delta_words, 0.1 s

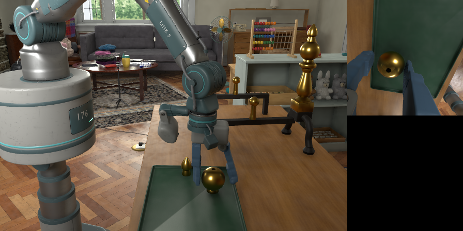R 66 404 670, -1 100 0, -99 -1 12, 70. Base. Camera 439, 0 34 94, 100 0 0

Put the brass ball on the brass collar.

R right 3 down 8 tipaway 0 B500500500
